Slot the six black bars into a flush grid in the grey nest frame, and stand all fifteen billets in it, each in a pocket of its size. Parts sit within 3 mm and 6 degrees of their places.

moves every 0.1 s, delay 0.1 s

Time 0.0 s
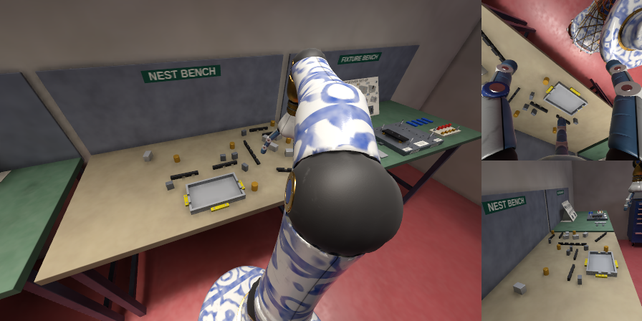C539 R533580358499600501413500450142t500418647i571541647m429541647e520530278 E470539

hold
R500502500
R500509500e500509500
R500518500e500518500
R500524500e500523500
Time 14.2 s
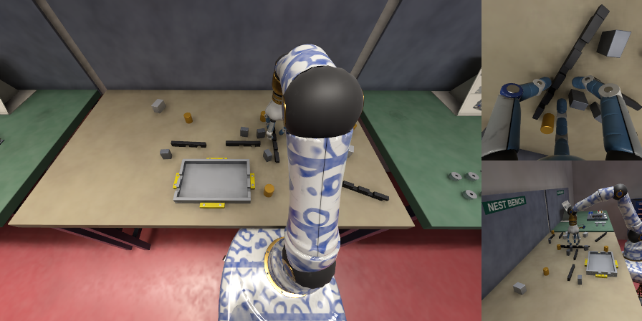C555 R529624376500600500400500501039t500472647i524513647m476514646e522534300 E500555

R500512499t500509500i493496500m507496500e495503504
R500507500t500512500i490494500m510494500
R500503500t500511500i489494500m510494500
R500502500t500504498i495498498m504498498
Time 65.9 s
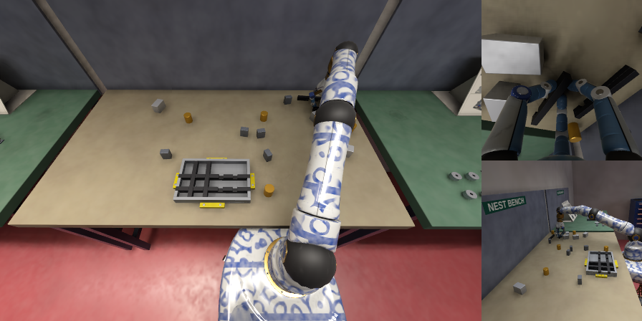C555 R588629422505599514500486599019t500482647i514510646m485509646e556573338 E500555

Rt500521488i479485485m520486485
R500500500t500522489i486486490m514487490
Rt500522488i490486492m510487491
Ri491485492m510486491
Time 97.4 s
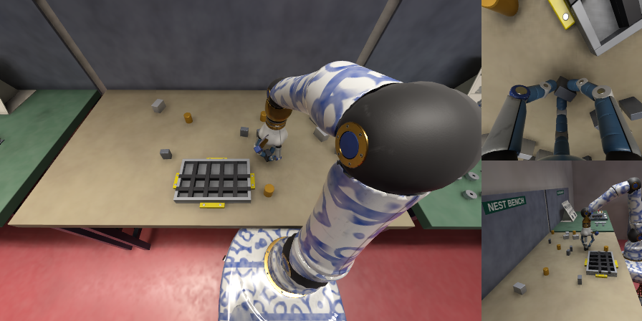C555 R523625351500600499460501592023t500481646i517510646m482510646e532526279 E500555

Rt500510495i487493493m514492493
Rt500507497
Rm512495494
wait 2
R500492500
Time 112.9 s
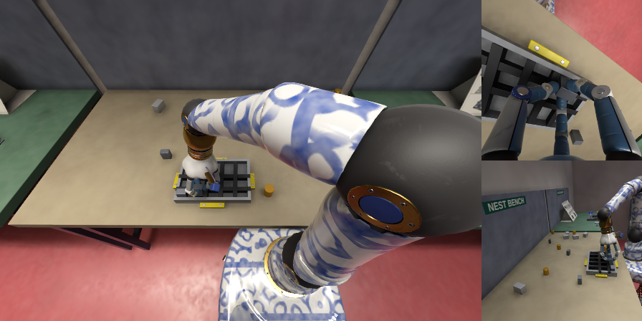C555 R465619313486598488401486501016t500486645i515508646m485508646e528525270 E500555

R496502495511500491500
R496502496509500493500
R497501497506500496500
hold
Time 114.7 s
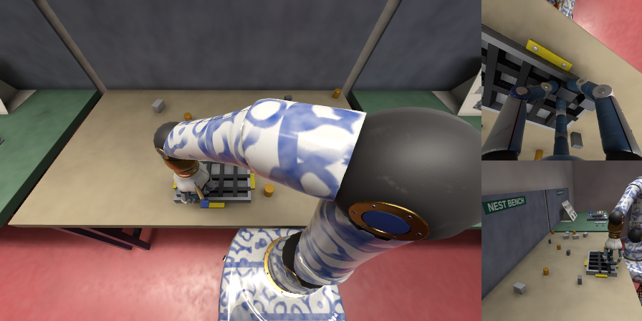C555 R463623312498600504400498500021t500484645i517509646m482509647e527525270 E500555

R500491500t500494500i504503500m496504499
R500492500t500493501m496504500
Rm498502500
Rt500497501
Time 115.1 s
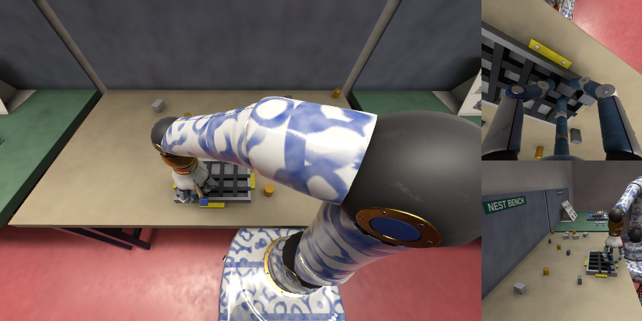C555 R463620312498600504400498500031t500478646i521511646m479512646e527525269 E500555

Ri500501500
Rt500499500
R500498500t500497500i502502500m498501500
R502494503
R504489508
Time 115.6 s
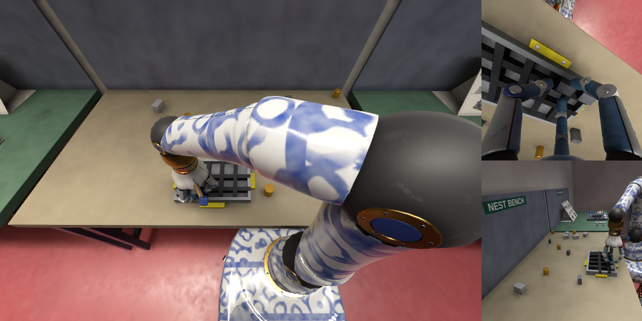C555 R464619312498600504400498500035t500474646i522513646m478513646e528525268 E500555

R511487519500501500500
R517486531500501499500
R523488541499501499500
R526491547499501499500
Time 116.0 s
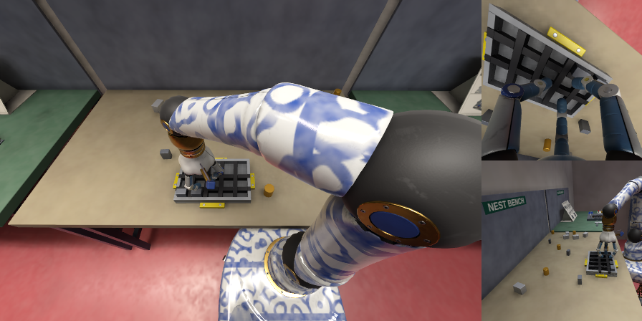C555 R470613324498600503400498501037t500474646i523513646m477513646e528525270 E500555

R528493550
R528495550500501499500
R528497550500502499500
R528499550
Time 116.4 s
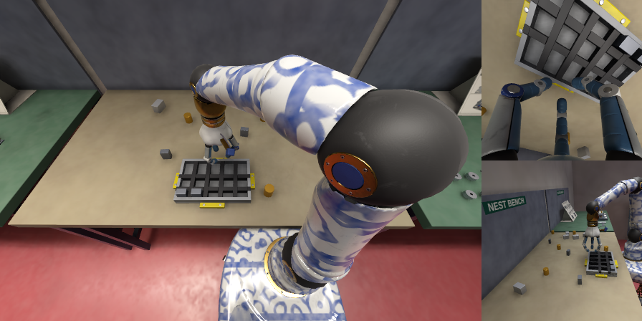C555 R482611345499600501400499503037t500474646i523513646m477513646e526527279 E500555

R528501550500501500500
R528502550500501500500
R528504551500502499500
R526506547500502499500e493514534
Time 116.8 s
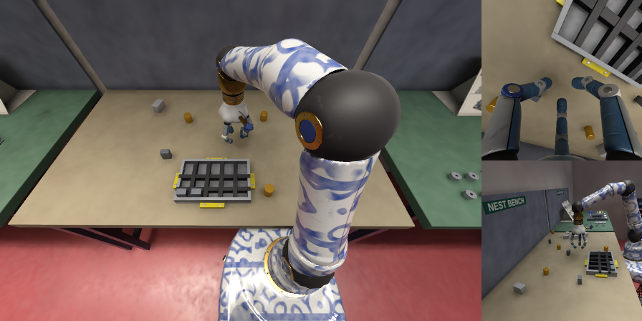C555 R494612367500600500400500505037t500474646i523513646m477513646e524531293 E500555

R521508539
R516508530
R511508521
R507509514
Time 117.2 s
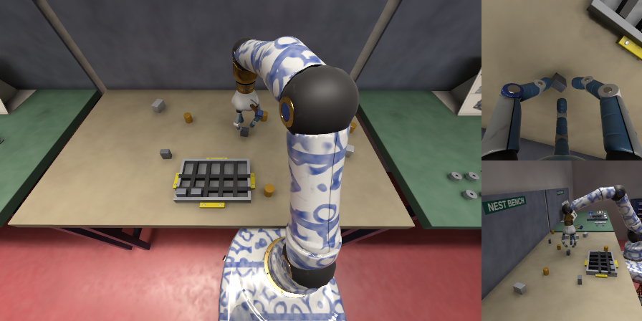C555 R502615380500600500400500506037t500474646i523513646m477513646e523535303 E500555

R504507507
R502504503500501500500
hold
hold
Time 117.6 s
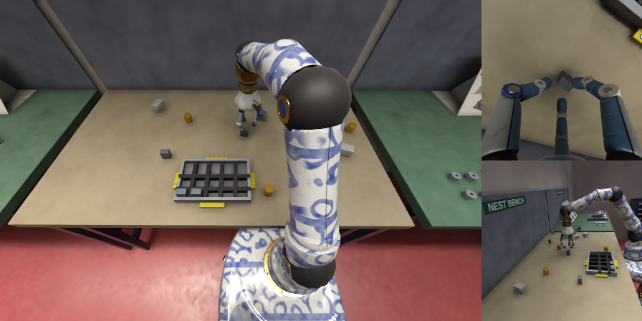C555 R503617382500600500400500507037t500474646i523513646m477513646e523537306 E500555

hold
R499502499501505500500
R498505499501511500500
R498508499500511500500
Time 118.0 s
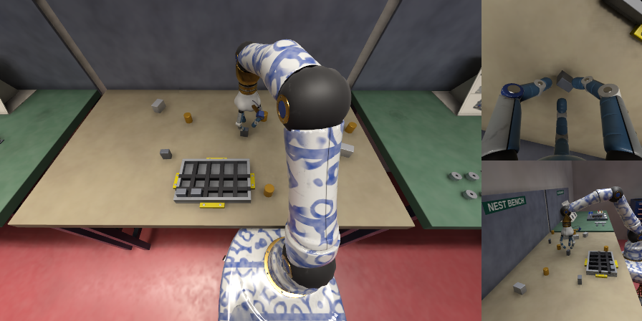C555 R502618382500600501401500514037t500474646i523513646m477513646e522536305 E500555

R499511500500507500500
R500512500500504500500
R500512500t500502500i498499500m502499500
R500509500t500508500i493496500m507496500
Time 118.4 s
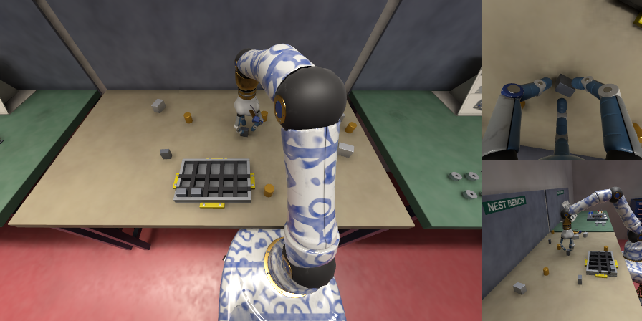C555 R502623382500600500402500521037t500474646i523513646m477513646e522537306 E500555

R500506500t500512500i490494500m510494500
Rt500502500i498499500m501499500
R500501500t500504498i494496497m506496497
Rt500505497i491495495m510495495
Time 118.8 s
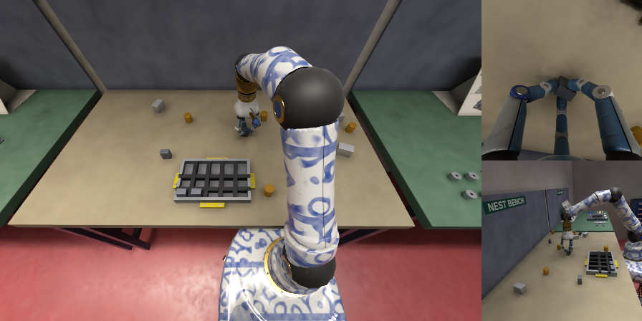C555 R502625382500600500402500521023t500481646i517510646m482510646e521538307 E500555

Rt500509496i488493494m513493494
Rt500508497i488494494m512494494
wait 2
R500491500t500503499i492498497m508497497
R499483498
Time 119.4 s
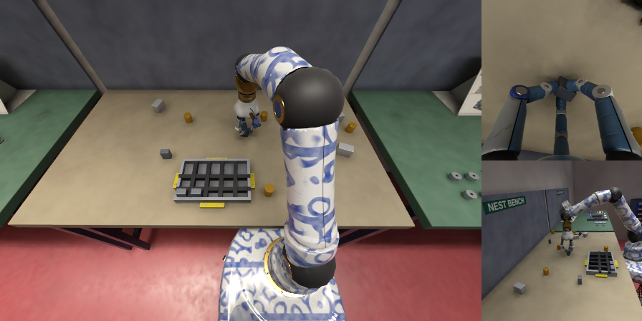C555 R502625382500600500402500521017t500485645i516507645m484508645e521537307 E500555

R495475486499499501500t500502499
R490471471499497502500
R485475456497496504500t500503498i490497495m510497495
R480482446496495504500t500504498i489496495m512496495
